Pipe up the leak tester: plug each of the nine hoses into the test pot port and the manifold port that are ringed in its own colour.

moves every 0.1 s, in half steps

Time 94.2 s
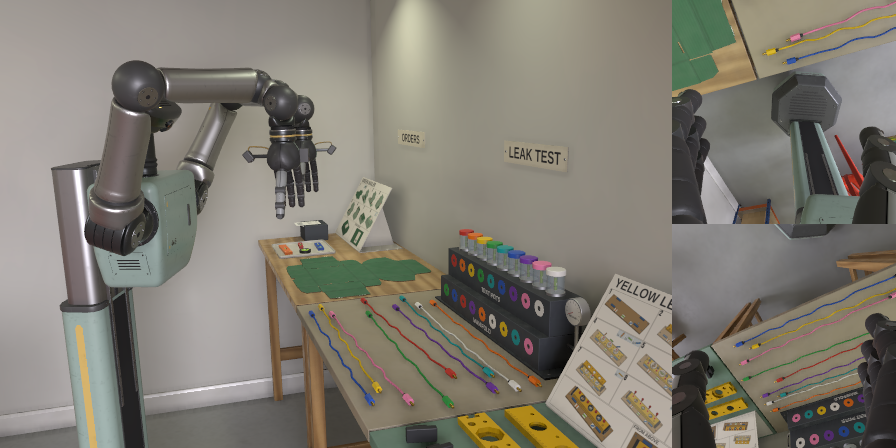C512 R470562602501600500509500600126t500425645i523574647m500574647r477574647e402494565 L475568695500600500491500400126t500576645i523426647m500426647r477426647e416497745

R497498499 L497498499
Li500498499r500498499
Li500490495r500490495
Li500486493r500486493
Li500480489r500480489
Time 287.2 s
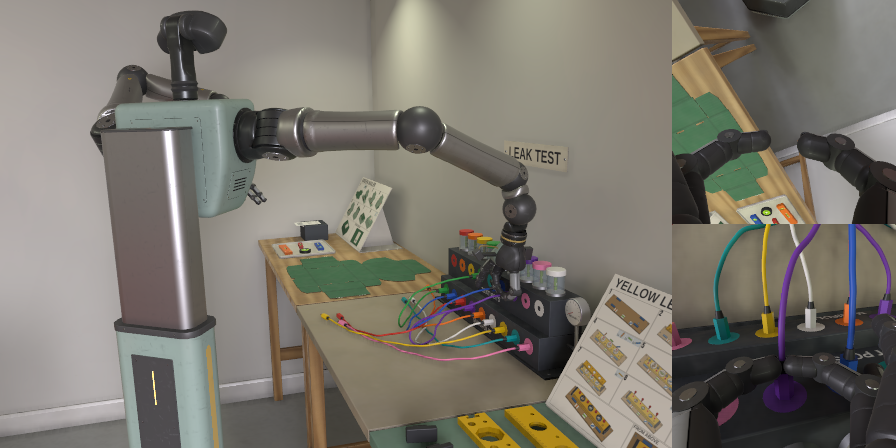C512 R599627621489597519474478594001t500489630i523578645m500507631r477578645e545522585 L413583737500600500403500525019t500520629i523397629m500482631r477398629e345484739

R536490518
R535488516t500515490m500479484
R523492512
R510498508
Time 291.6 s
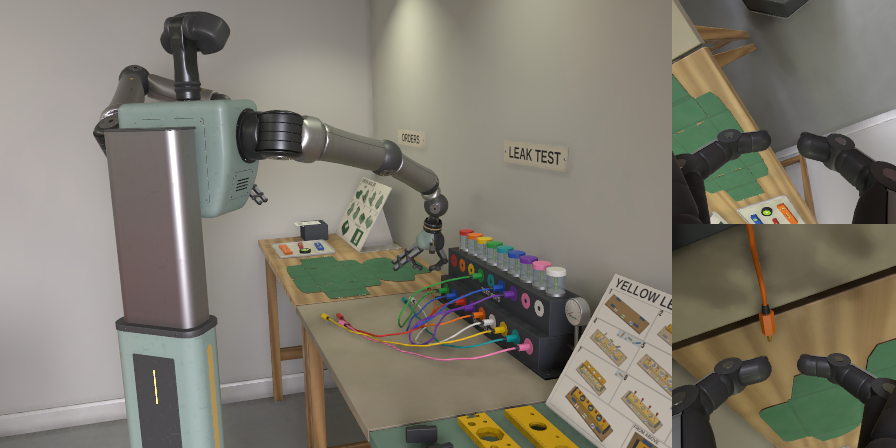C512 R568644746487597522401488497019t500481629i523603629m500518631r477603629e531544675 L414583737500600500403500525019t500520629i523397629m500482631r477398629e344484739

hold
hold
R495496496
R493496492
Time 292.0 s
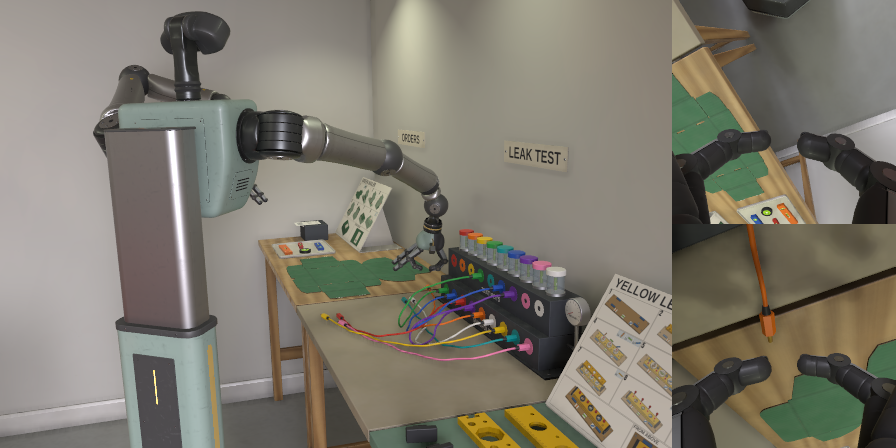C512 R568644745487597522401488497019t500481629i523603629m500518631r477603629e531544675 L414583737500600500403500525019t500520629i523397629m500482631r477398629e344484739

hold
hold
hold
hold
R497508495502502499500
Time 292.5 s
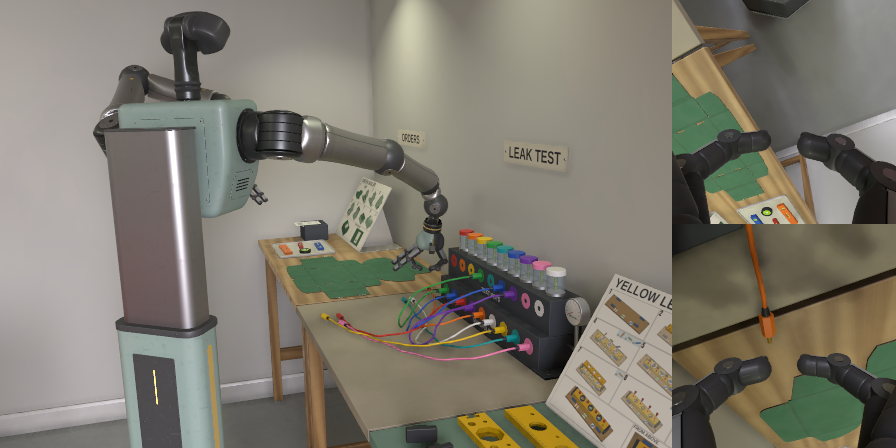C512 R568644745487597522401488497019t500481629i523603629m500518631r477603629e532544674 L414583737500600500403500525019t500520629i523397629m500482631r477398629e344484739

R499520491505506497500
R502532487507510496500
R503542485510512497500
R502546487511512496500
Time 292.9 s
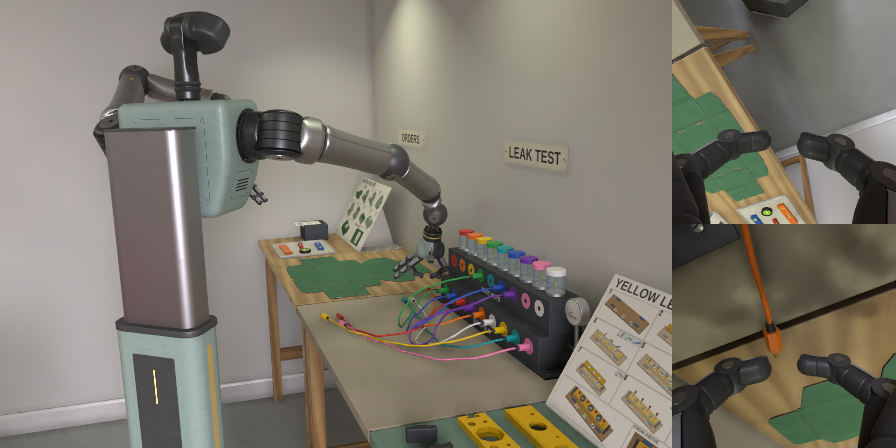C512 R569651743491596527401490504019t500481629i523603629m500518631r477603629e536547668 L414583737500600500403500525019t500520629i523397629m500482631r477398629e344484739

R503544489509512495500
R500534493505508497500
R498520497t500501500m500498500
R496510498502500499500t500505500m500495500
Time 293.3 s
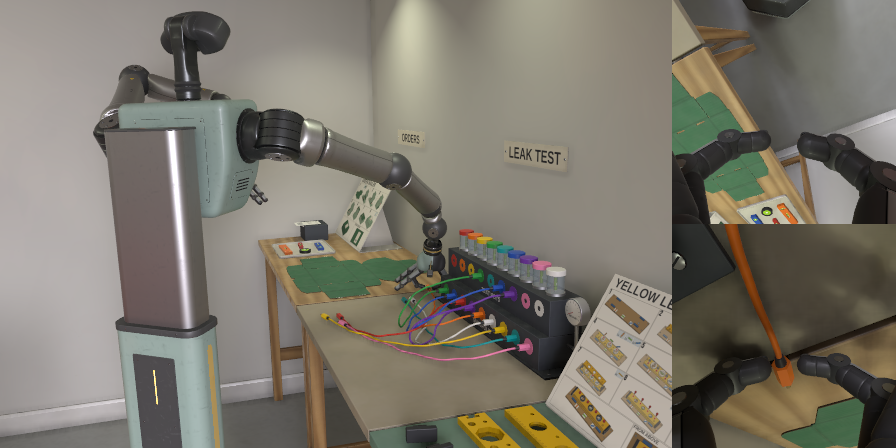C512 R570660742495595532401492509019t500481629i523603629m500518631r477603629e536553665 L414583737500600500403500525019t500520629i523397629m500482631r477398629e344484739

R496504498
R498502497m500495500
Rt500503500m500495500
R495502496t500503501m500495500
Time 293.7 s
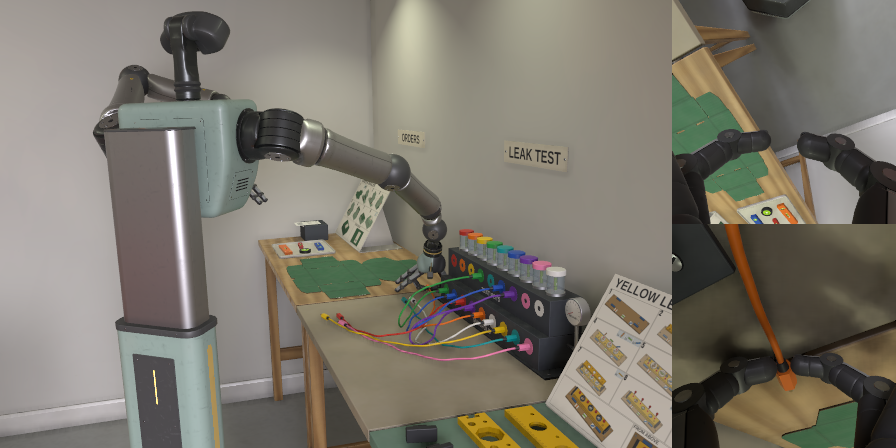C512 R570660742495595532401492509009t500485628i523603629m500512631r477603629e535553665 L414583737500600500403500525019t500520629i523397629m500482631r477398629e344484739

R495504496t500498500m500499499
Rt500501499i500498502m500495497r500498502
Ri500496504r500497503
R494496497t500503499m500494497
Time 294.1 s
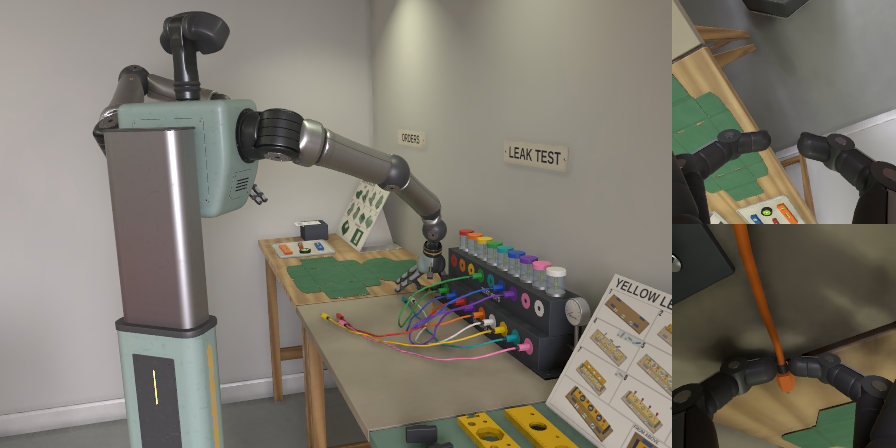C512 R570661742495595532401492509007t500486628i523601630m500510630r477602630e535553665 L414583737500600500403500525019t500520629i523397629m500482631r477398629e344484739

R491484496m500495498r500497503
R490470494t500504499i500498502m500495498r500497502
R487458494t500505498i500497502m500495498r500496503
R485450495i500495504m500493497r500495504
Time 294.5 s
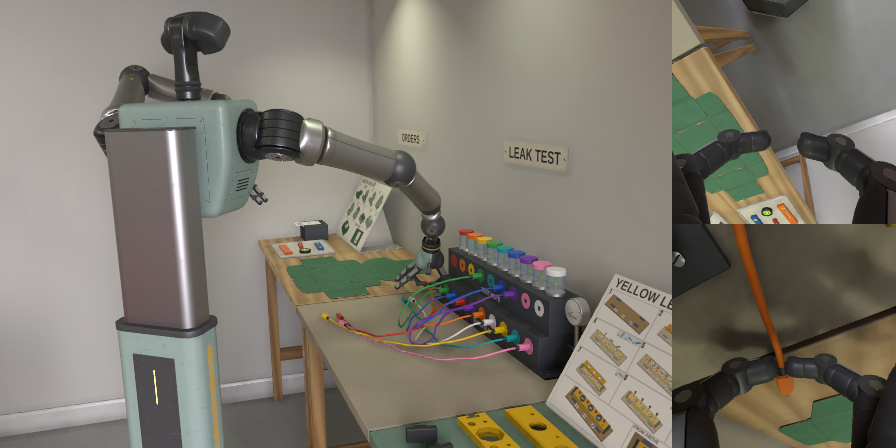C512 R569656742495595532401492509004t500486628i523598634m500508629r477597634e539550660 L414583737500600500403500525019t500520629i523397629m500482631r477398629e344484739

R485448495t500506497i500495504m500492496r500494505
R487454498i500497502m500491496r500493505
R490464499t500506497i500497502r500494504
R492480498i500497502
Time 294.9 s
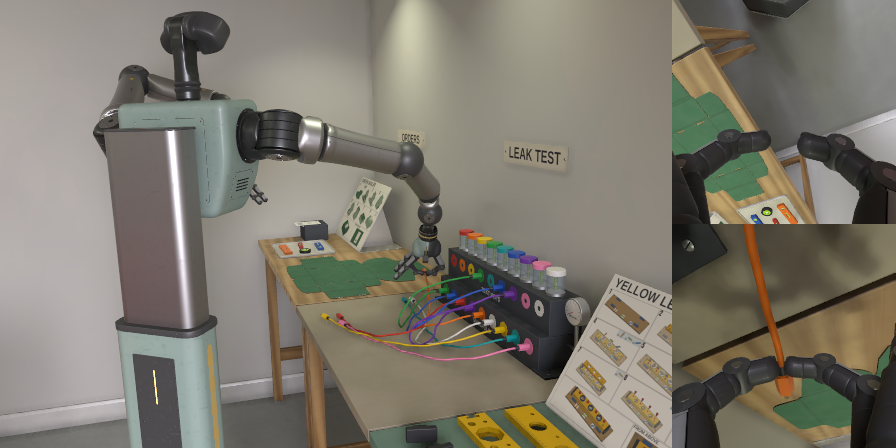C512 R566646741495595532401492509003t500487628i523591638m500507629r477590639e543544655 L414583737500600500403500525019t500520629i523397629m500482631r477398629e344484739

Ri500496502m500491495r500496503
Rt500506497i500496502r500495503
Ri500496502r500496502
Ri500495503r500500499
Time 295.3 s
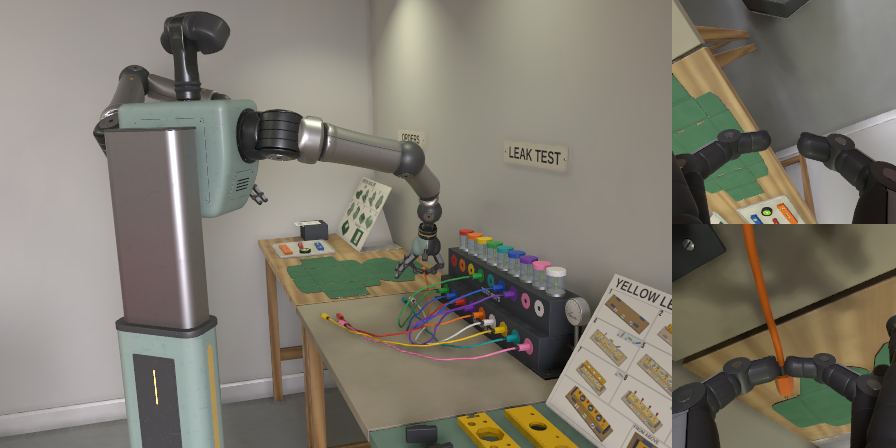C512 R566646741495595532401492509002t500487628i523586641m500507630r477585642e544544655 L414583737500600500403500525019t500520629i523397629m500482631r477398629e344484739

Ri500494503r500499500
R498496501r500496502
Rr500494503
Ri500497501
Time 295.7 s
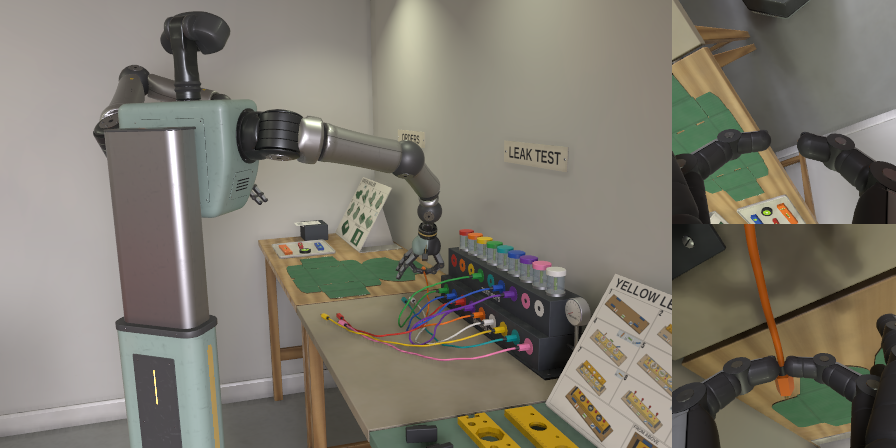C512 R566646742495595532401492509002t500487628i523581644m500507630r477582643e544544655 L414583737500600500403500525019t500520629i523397629m500482631r477398629e344484739

R499498498
Ri500498501r500497501
hold
hold
R483490494500502500500
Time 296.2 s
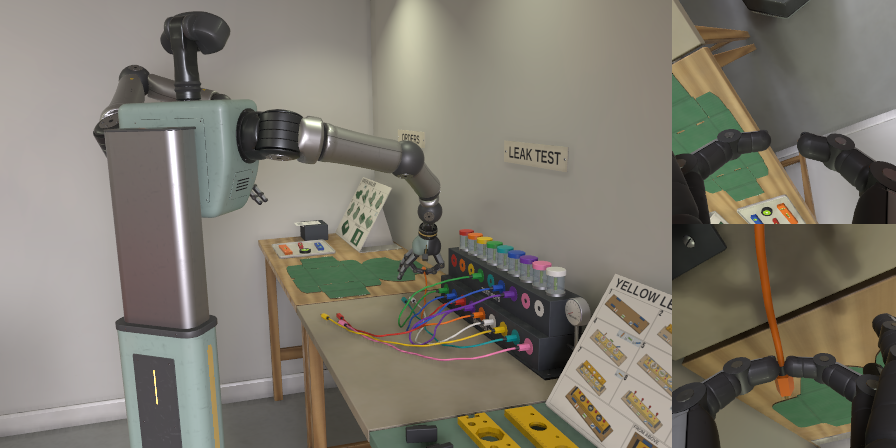C512 R567646742495595532401492509002t500487628i523578645m500507630r477578645e543544656 L414583737500600500403500525019t500520629i523397629m500482631r477398629e344484739

R464482491500504500500
R444474484500508500500
R424468478498512501500
R403472469498518501500
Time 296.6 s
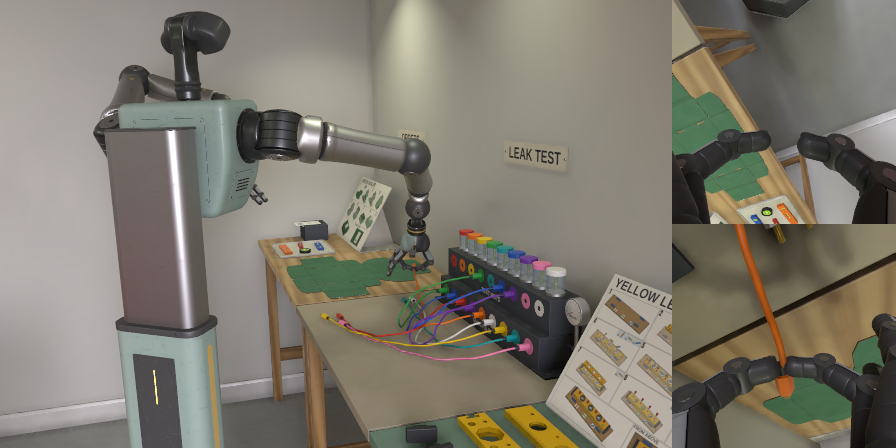C512 R555641739497595532401492515002t500487628i523578645m500507630r477577645e547542648 L414583737500600500403500525019t500520629i523397629m500482631r477398629e344484739

R388480464498524501500e510492471
R382492458497528502500t500507496m500490494
R380498455497528502500t500508496m500488493
R383504448497528502500t500509495m500486492
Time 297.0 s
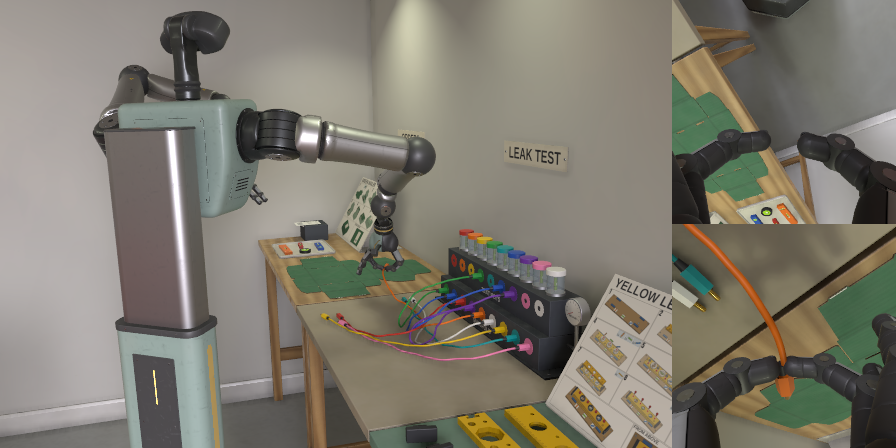C512 R530639730502595530407491535002t500488628i523578645m500507630r477577645e549541642 L414583737500600500403500525019t500520629i523397629m500482631r477398629e344484739

R387502442499528503500t500511494m500484490
R401498426499528503500t500512493m500482488
R416496408498528504500t500513492m500480486
R442492395498528504500e504498472
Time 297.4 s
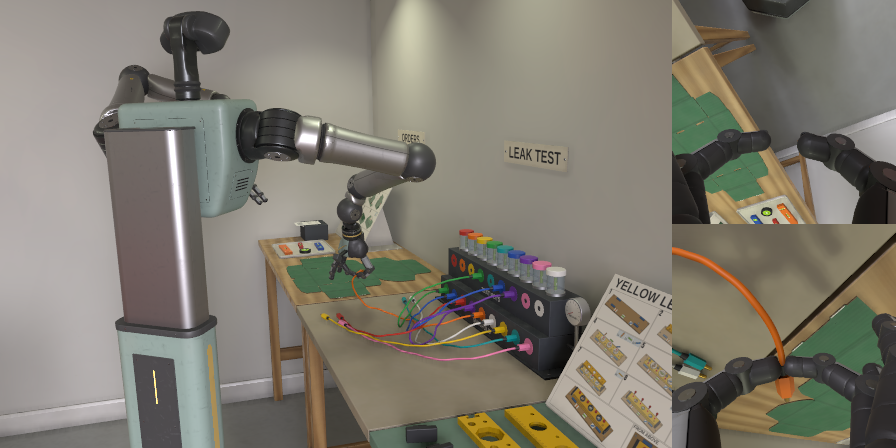C512 R509639713507596528416490554001t500489628i523578645m500507630r477577645e549545639 L414583737500600500403500525019t500520629i523397629m500482631r477398629e344484739

R469488384497528502500e510488454
R495484382497528502500e517480430
R518478380498530504500t500511493i500499500m500482488
R546458408499528503500t500510494m500484490
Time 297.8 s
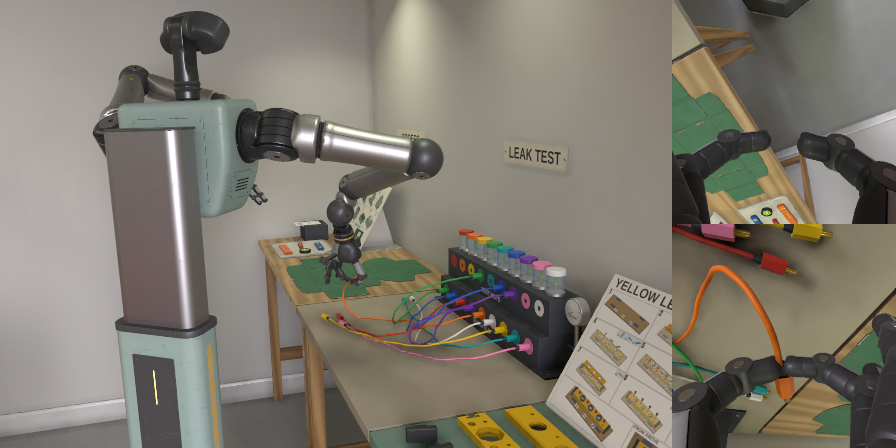C512 R507636688511596525431489571001t500489628i523578645m500507630r477577645e552540623 L414583737500600500403500525019t500520629i523397629m500482631r477398629e344484739

R567442437499528503500t500509495m500485491r500499500
R581432484498528504500t500510494m500484490
R588430523497528502500t500509495m500485491
R598436540498528501500t500510494m500484490r500501500
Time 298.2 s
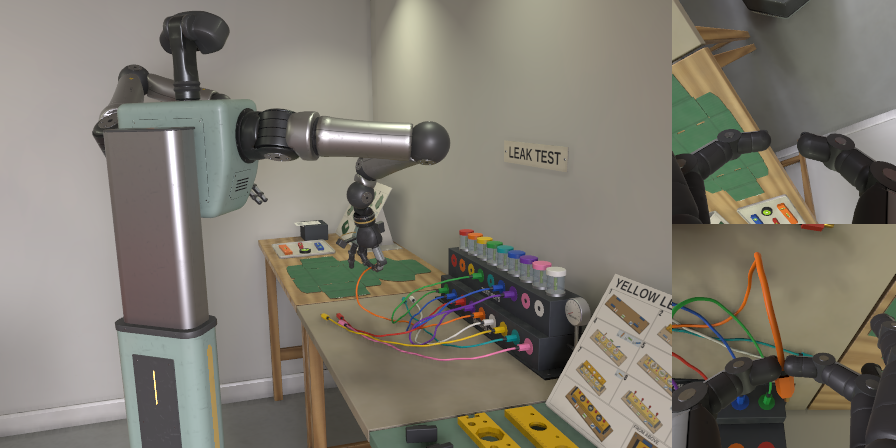C512 R525622682514597522448488584001t500489628i523577645m500507630r477576645e552530607 L414582737500600500403500525019t500520629i523397629m500482631r477398629e344484739

R604446538498528501500t500509495m500485491
R614462523499528503500t500506497i500499500m500490494r500500501
R616480508499524503500r500499500
R619500497500516500500i500501500
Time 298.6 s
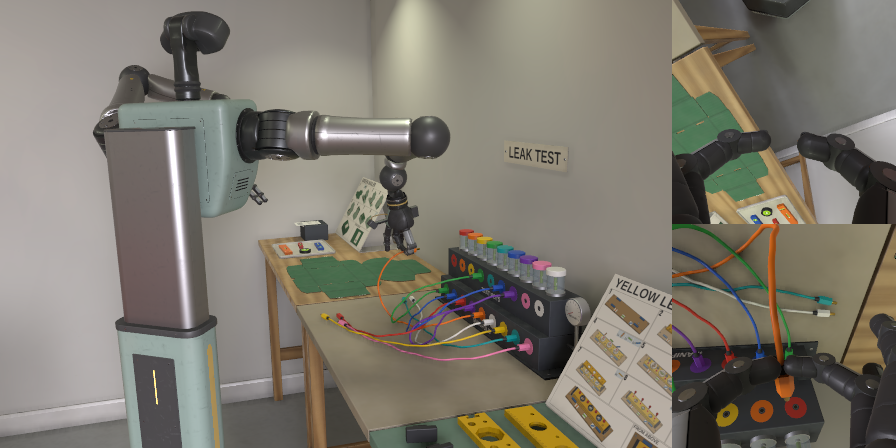C512 R550614688515597518466488593002t500488629i523576645m500507631r477577646e551527605 L414583737500600500403500525019t500520629i523397629m500482631r477398629e344484739

R612518492502508499500i500501500
R590540495t500508495i500501500m500487492r500501500
R561554501t500509495m500485491
R534550503499500498500t500511493m500483489r500501500
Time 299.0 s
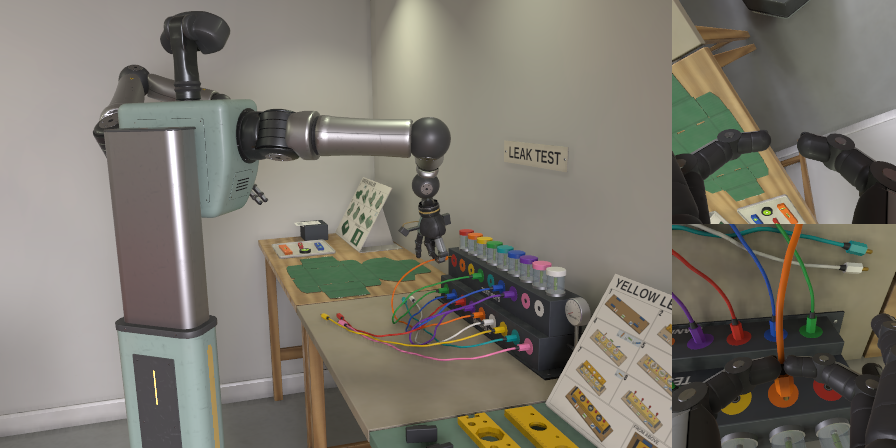C512 R570622687515597518470487594001t500488629i523577645m500507631r477577645e551528605 L414583737500600500403500525019t500520629i523397629m500482631r477398629e344484739

R515536503t500512492m500482487
R503518501t500511493m500483488
Rt500507496i500498501m500488493r500498501
Ri500499500m500489494r500499500
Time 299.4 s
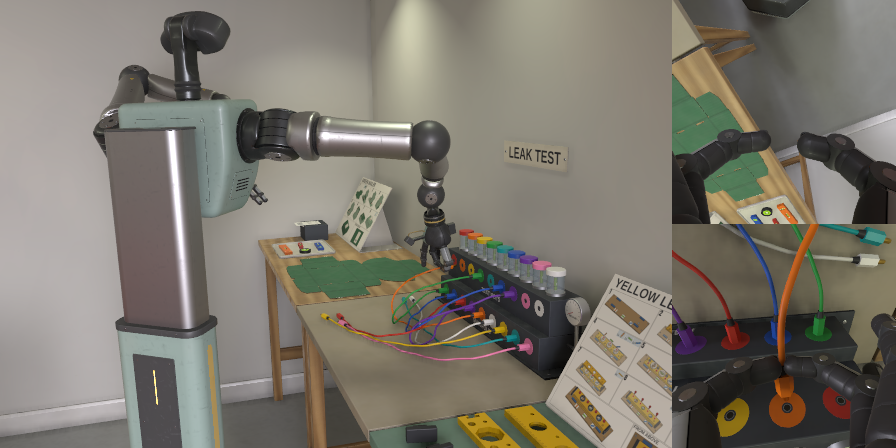C512 R573627688516597517470488595001t500489629i523577645m500507631r477577645e552530607 L414583737500600500403500525019t500520629i523397629m500482631r477398629e344484739

hold
R500498500i500501500r500501500
R508498502
R515498505
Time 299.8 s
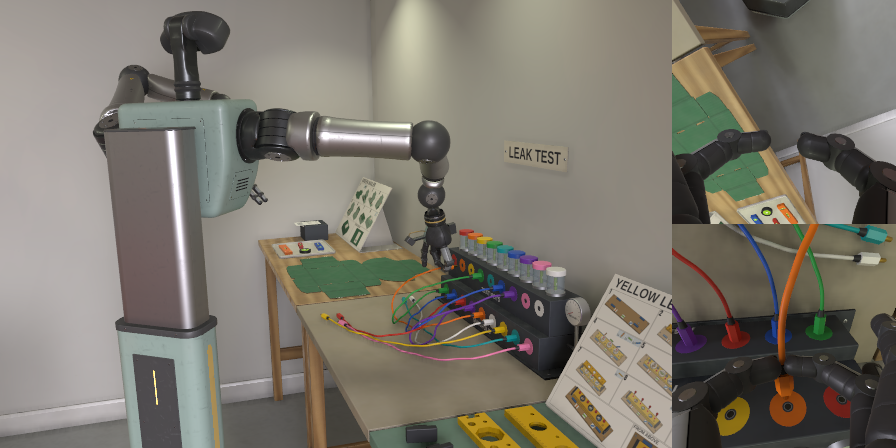C512 R574627688516597517470488595001t500489629i523578645m500508631r477578645e552530607 L414583737500600500403500525019t500520629i523397629m500482631r477398629e344484739

R516500507
R513500506
R511500503
R508500502
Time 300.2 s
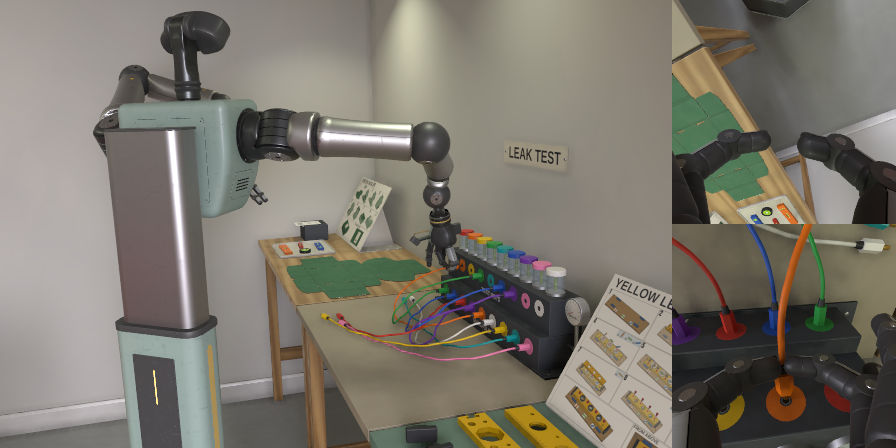C512 R577628689516597517470488595001t500489629i523578646m500508631r477578646e552531609 L414583737500600500403500525019t500520629i523397629m500482631r477398629e344484739

R505498501499500503500
R508492505498500508500t500508495m500487492e503498521
R512488509496500514500t500509494m500485490
R519488512496500516500t500511493m500483488
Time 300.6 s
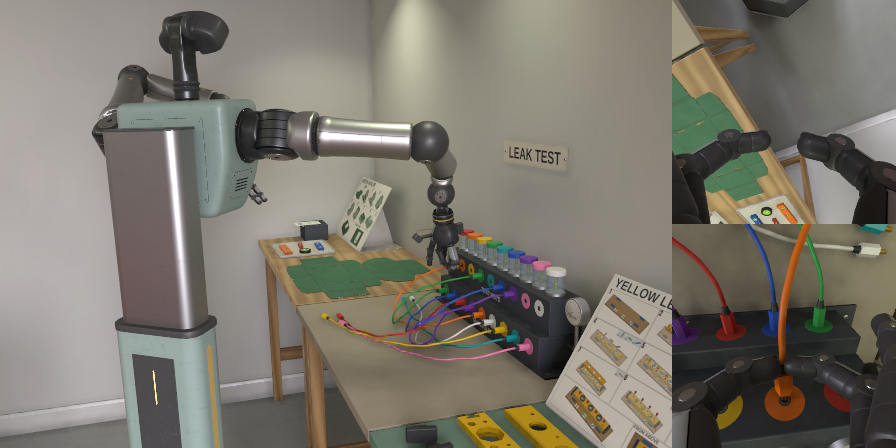C512 R577627690509598515470488595001t500489629i523578646m500507631r477578646e552531612 L413582737500600500403500525019t500520629i523397629m500482631r477398629e344484739

R526488513t500512492m500481487
R532488516501502502500t500513491m500480485
R540488516t500514491m500479485
R545492517
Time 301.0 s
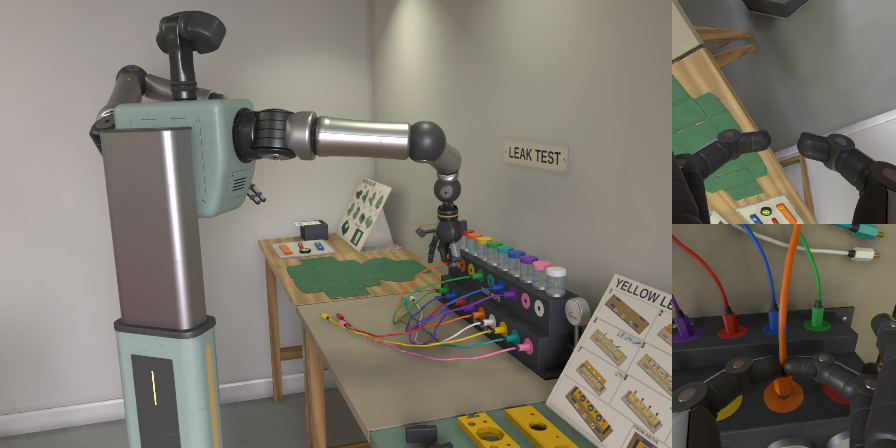C512 R579625690504599513471488595001t500489629i523578646m500507631r477578646e552531616 L412582737500600500403500525019t500520629i523397629m500482631r477398629e344484739

R542498517
R543492518
R538488517t500515490m500478484
R539484519
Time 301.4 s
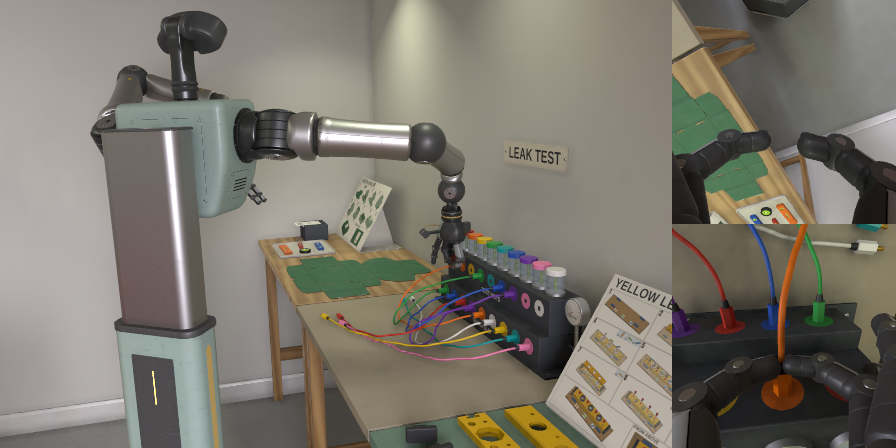C512 R581627691503599512471489595001t500488630i523578646m500506632r477578646e553532618 L413583737500600500403500525019t500520629i523397629m500482631r477398629e345484739

R540482521
R539482519
R529486513t500517488m500478482
R514490508
